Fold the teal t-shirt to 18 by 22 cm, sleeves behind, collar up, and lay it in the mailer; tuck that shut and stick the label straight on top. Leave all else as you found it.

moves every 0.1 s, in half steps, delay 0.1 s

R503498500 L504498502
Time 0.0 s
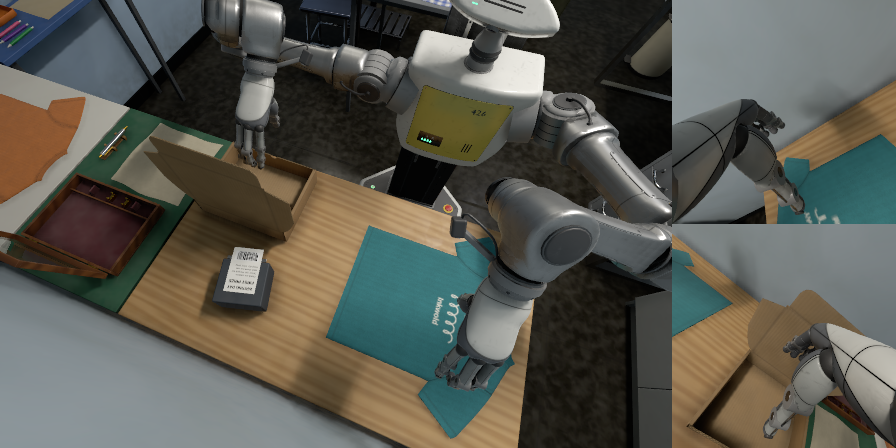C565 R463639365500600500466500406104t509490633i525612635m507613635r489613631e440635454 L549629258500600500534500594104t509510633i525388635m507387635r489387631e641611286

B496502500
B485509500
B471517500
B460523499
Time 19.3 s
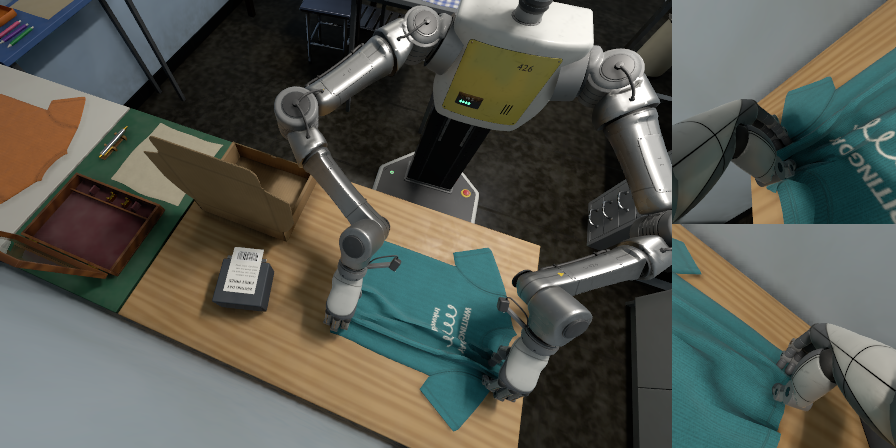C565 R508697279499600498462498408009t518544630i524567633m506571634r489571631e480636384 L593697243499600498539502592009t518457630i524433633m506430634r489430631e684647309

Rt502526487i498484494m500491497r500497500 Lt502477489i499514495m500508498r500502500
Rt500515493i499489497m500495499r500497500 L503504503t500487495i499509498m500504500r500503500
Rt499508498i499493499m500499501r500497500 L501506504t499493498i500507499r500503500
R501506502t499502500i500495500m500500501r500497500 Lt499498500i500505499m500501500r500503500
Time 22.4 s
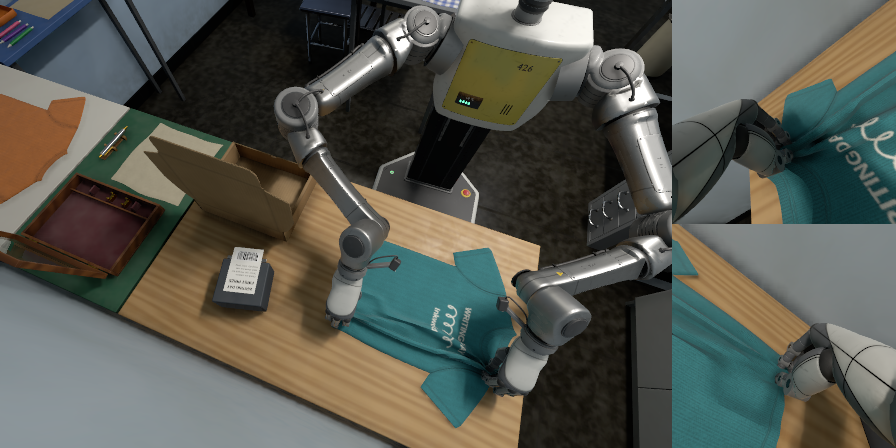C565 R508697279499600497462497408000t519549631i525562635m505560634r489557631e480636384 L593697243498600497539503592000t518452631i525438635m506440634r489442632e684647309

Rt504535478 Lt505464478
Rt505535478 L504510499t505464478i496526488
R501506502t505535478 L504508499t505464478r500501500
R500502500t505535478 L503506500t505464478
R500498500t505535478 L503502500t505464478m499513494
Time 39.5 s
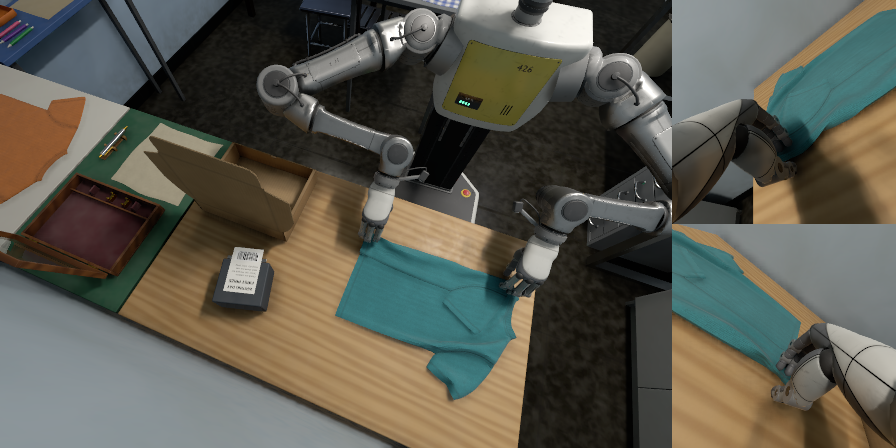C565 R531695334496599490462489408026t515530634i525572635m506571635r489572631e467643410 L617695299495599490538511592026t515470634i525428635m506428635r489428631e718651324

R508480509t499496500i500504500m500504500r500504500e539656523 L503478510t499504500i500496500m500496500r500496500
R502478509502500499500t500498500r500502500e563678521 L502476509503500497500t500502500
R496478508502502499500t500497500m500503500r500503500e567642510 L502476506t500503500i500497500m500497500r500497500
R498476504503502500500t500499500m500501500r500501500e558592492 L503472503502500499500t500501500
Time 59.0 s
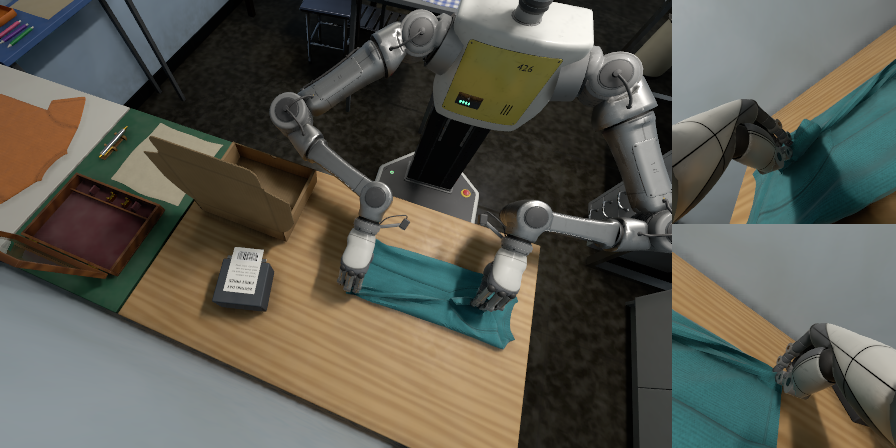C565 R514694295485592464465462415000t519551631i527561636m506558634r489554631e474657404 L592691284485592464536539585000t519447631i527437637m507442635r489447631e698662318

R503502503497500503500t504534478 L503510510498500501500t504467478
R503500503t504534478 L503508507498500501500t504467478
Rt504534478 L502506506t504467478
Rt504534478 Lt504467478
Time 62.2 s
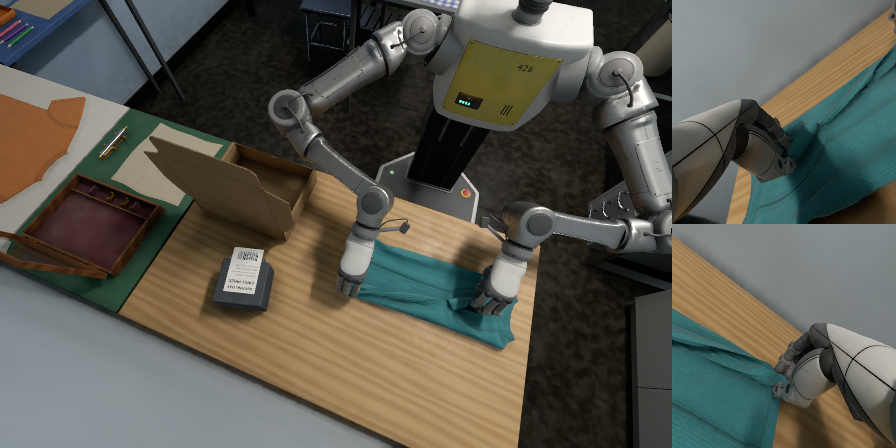C565 R514694295491597479462477410016t516534634i525566635m506566635r489567631e474652400 L592692285491597479537523590014t516465635i524435635m506434635r489434631e696658316

R505496509507500497500t500498500i500502500m500502500r500502500 L505498509509500495500
R504498512507500497500t499495500i500505500m500505500r500505500 L504498512507500497500t499505500i500494500m500495500r500495500
R507498515507500497500t500499500i500501500m500501500r500501500 L507496515509500498500t500501500i500499500m500499500r500499500
R509496521510500497500t499497500i500504500m500504500r500504500 L509498521509500498500t500503499i500497500m500497500r500497500
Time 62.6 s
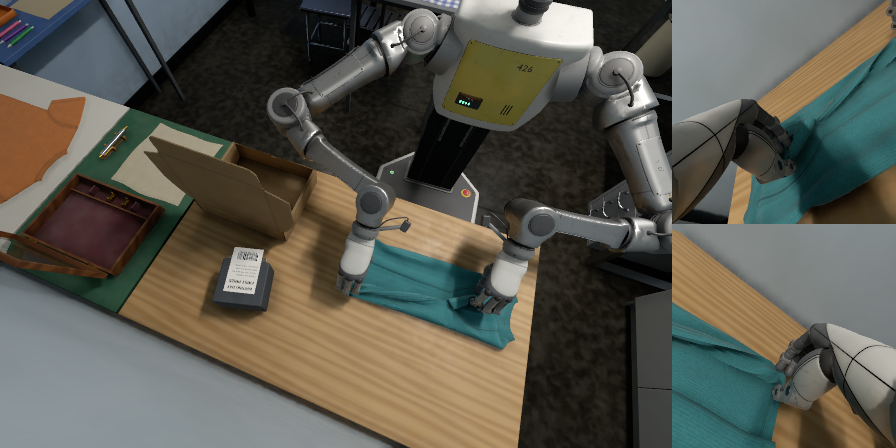C565 R515694297494599485462483409024t515531634i525571635m506571635r489571631e473650400 L593692287494599485538516591021t515468635i525431635m507431635r489431631e695657315

R510496522510500497500i500501500m500502500r500501500 L510498525507500497500t500501500i500499500m500499500r500499500
R510498525507500497500t499495500i500505500m500505500r500505500 L511498527507500497500t499504500i500495500m500496500r500495500
R510496525507500497500t500498500i500501500m500501500r500501500 L513496528509500495500t500502500i500498500m500498500r500498500
R510494525507500497500t500497500i500503500m500503500r500503500 L513494528507500497500t499504500i500496500m500496500r500495500
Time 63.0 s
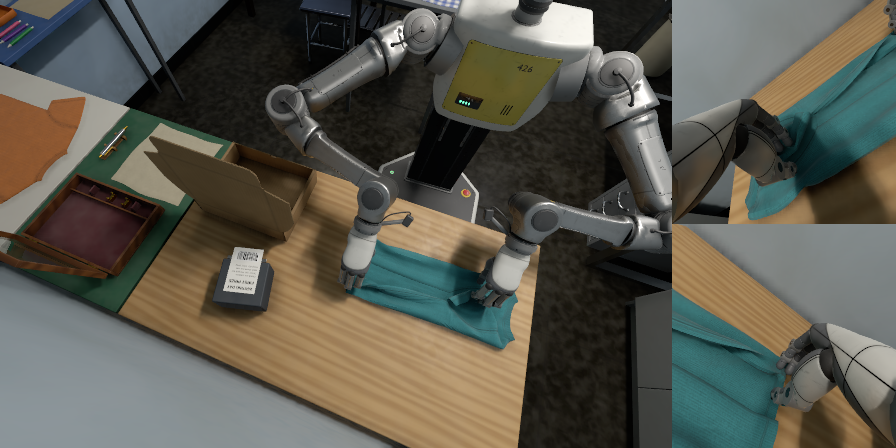C565 R517694303497600492461491408032t515527634i525575636m507575635r489575631e472648401 L596692293496600492538509592027t515471634i525427635m507427635r489427631e696656315

R512488524506500498500t500499500i500501500m500501500r500501500 L511490527506500498500t500501500i500499500m500499500r500499500
R510486522506500498500t500498500i500502500m500502500r500502500 L510486522506500498500t499504500i500496500m500497500r500497500
R509484521506500498500 L507482515506500498500t500501500i500499500m500499500r500499500
R505484516i500501500m500501500r500501500 L503482507t500503500i500498500m500497500r500498500
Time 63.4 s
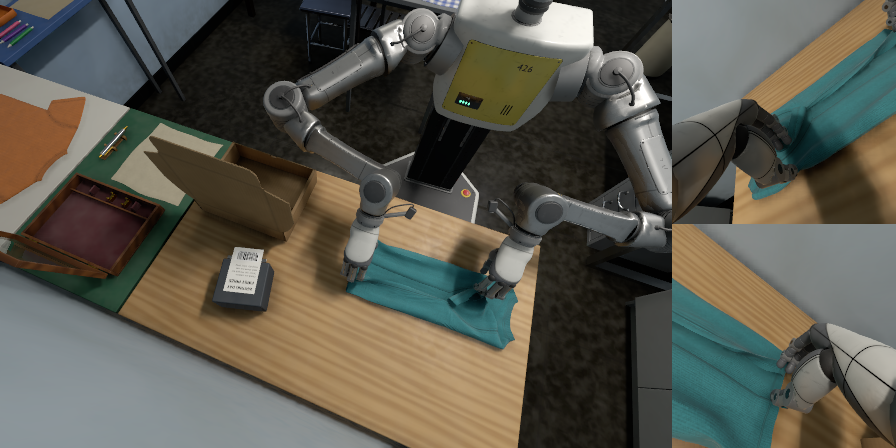C565 R519692307498600496461495408035t514526634i525576636m507576635r489577631e472646402 L598690297497600496538505592033t515474634i525424635m507425635r489424631e697655315

R504482515503500500500t500499500i500501500m500501500r500501500e496484501 L503482503503500497500t500501500m500499500
R503480513e497480497 L503480500t500502500m500498500r500498500
R504478512502500499500t500499500i500501500r500501500 L503478500i500499500e498482494
R504476512 L503476500e501480494
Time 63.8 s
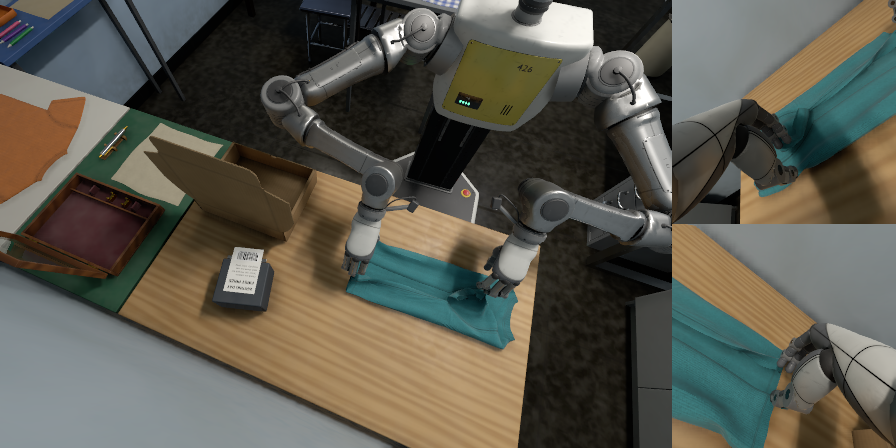C565 R520688310498600497461497408037t514525634i525577636m507577635r489578631e471643402 L598686298499600498538502592036t514475634i525423635m507423635r489422631e697652314

R500474510502500499500t500499500m500501500 L504472499502500499500t500501500i500499500
R499474511 L504470499
R498472510503500500500t500499500i500501500r500501500 L504470499i500499500m500499500r500499500
R499470508 L504468499503500500500
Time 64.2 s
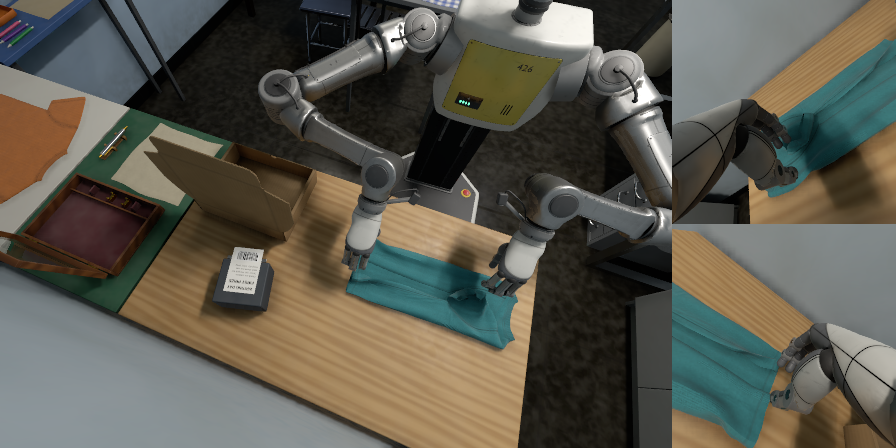C565 R520683312499600498461498408038t514524634i525578636m507578635r489578631e470640403 L599681297499600499538502592038t514476634i525422635m507422635r489422631e697647313

R498468507 L505468496
R497472505502500499500 L503472497
R498478504 L504476499t500501500
R498484504 L503482500
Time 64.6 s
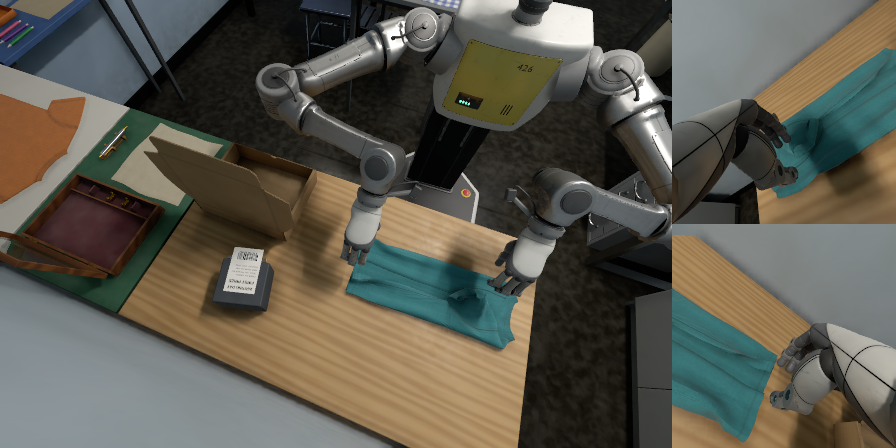C565 R519677313500600500461500408039t514523634i525579636m507578635r489579631e469635404 L600674297499600500538500592039t514477634i525422635m507421635r489421631e697643312

R500488503 L502488499
hold
hold
R501498502 L501498502
hold
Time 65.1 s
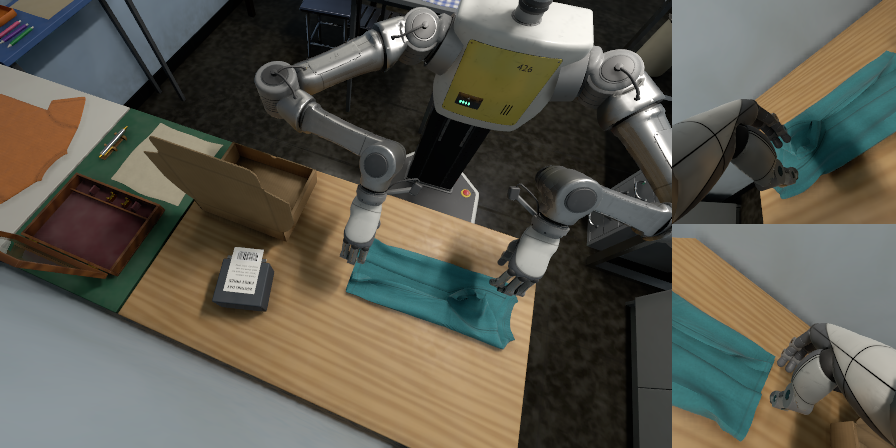C565 R519675314500600500461500408039t514523634i525579636m507578635r489579631e469634404 L600673296499600500538500592039t514477634i525422635m507421635r489421631e697642312

Lr500501500
L499498498500498500500
L495500491500496500500t500498500i500501500m500501500r500502500
L492502486500494500500t501493499i499503499m500502499r500501500
L489504483500490500500t500498500i500502500m500502500r500502500
L486504476500488500500t500494499i500504500m500502500r500502500
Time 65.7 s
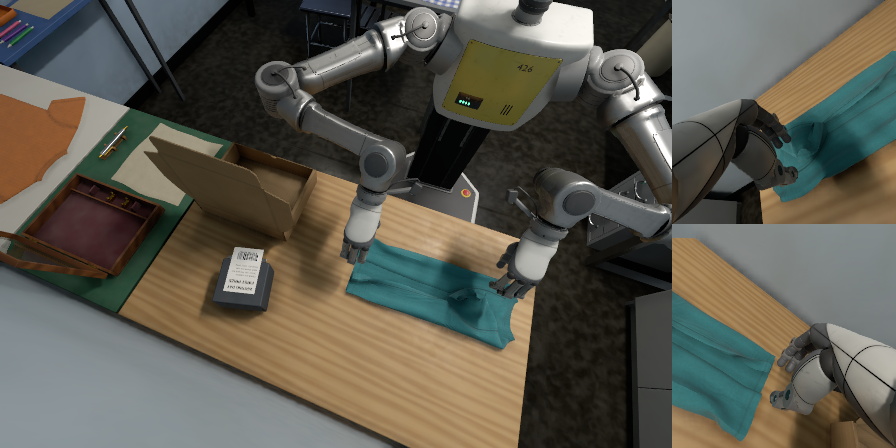C565 R519675314500600500461500408039t514523634i525579636m507578635r489579631e469634404 L599673294499600500536500593036t514475634i525423635m507422635r489422631e695642311

L483506473499486498500t500501500i500499500m500500501r500501500
L483510473499486498500t500499500i500502500m500503500r500503500
L482512474500486500500t500498501i500504501m500505500r500505500
L483514475500486500500i500504500e472504494
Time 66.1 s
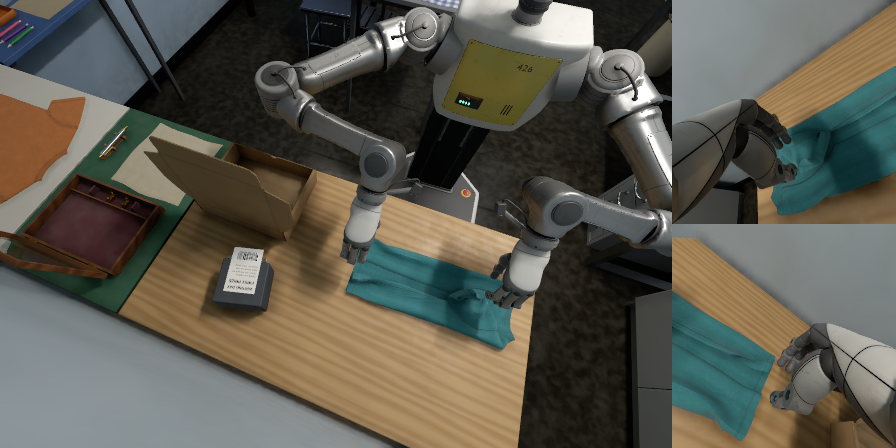C565 R519675314500600500461500408039t514523634i525579636m507578635r489579631e469634404 L595675288500600500526500596032t515472634i525425635m507424636r489425631e689643310

L486514476498484501500t501496500i500505500m500505500r500504500
L484516477498484501500t501491497i499506498m500503499
L484516480500486500500t500499500i500501500m500501500r500501500
L485516481499486498500t500499500i500502500m500503500r500503500
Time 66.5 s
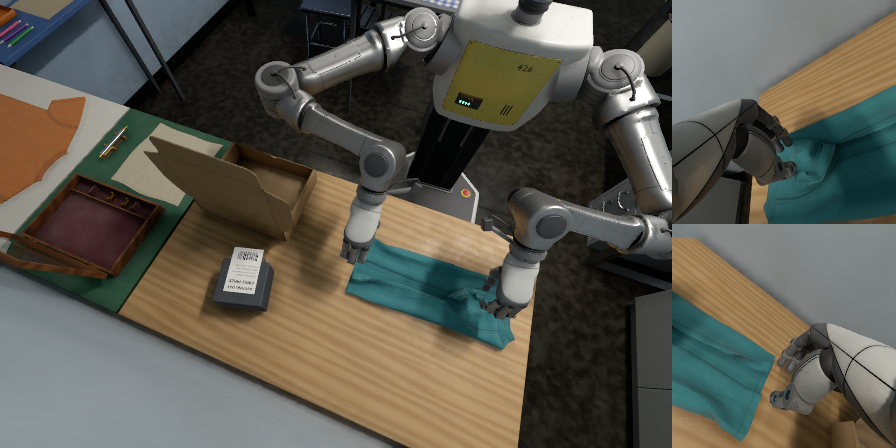C565 R519675314500600500461500408039t514523634i525579636m507578635r489579631e469634404 L591679283500600501515500599019t516467634i525431635m507430635r489430631e683645309

L485518481497486500500t500496499i500503499m500502499r500503500
L485520484498488501500t500501500i500499500m500501500r500501500
L487524484500492500500t500500501i500501501m500502501r500501500
L487528484500494500500t500490497i499505499m500503499
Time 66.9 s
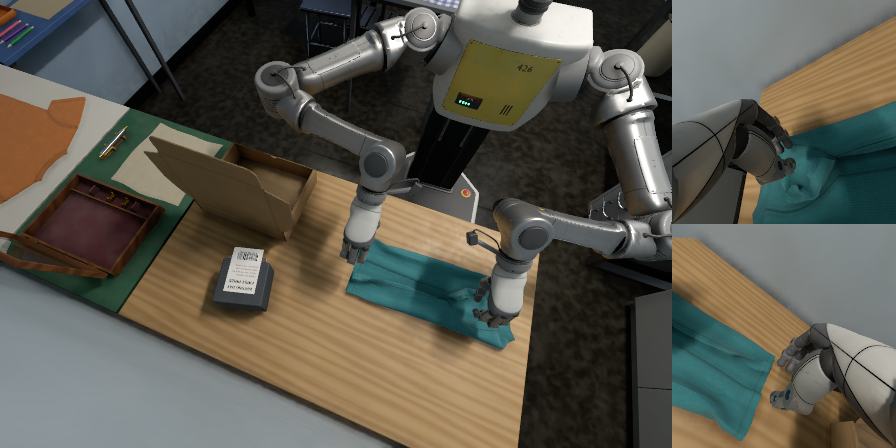C565 R519675314500600500461500408039t514523634i525579636m507578635r489579631e469634404 L587683278500600500505500600014t516464633i525434634m507433635r489433631e677647308

L486528486t500502500i500499500m500501500
L487530490498496501500t499502500i500499500m500501500
L490528498t500490497i500506498m500504499
L493524513t503473490i498516495m499508497
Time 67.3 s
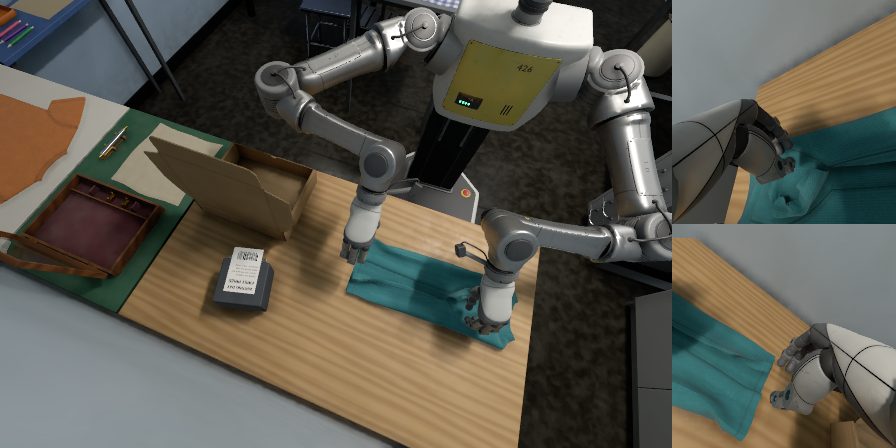C565 R519675314500600500461500408039t514523634i525579636m507578635r489579631e469634404 L584690275500600500501500600014t516464633i524434635m507435635r489433631e672652309

L496518527t499504502i500498501m500498501
L499508534t498513505i501493503e496504501
L500502536
L502500537t499504501m500499500
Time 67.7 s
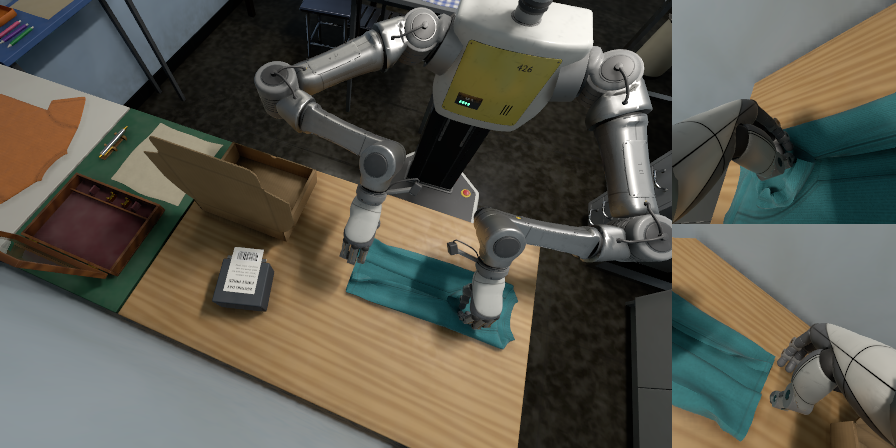C565 R519675314500600500461500408039t514523634i525579636m507578635r489579631e469634404 L583694279500600500501500600008t517460633i524436635m506435635r489433631e672654310

L502500537
L502498537
L503498539
L503498539e493502501
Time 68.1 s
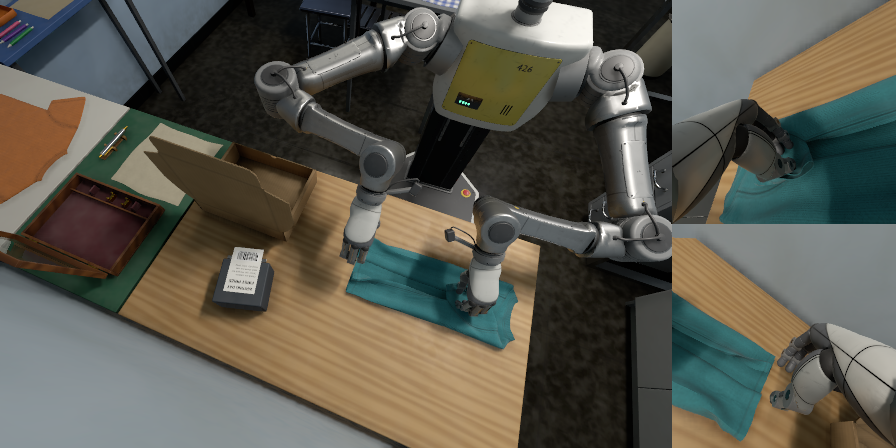C565 R519675314500600500461500408039t514523634i525579636m507578635r489579631e469634404 L583694287500600500501500600013t516464634i525434636m506435635r489433631e672655310

L502498537e493486495
L500498536e495472491
L500498536t500501500m500499500e494464489
L499492534502504499500e494460489
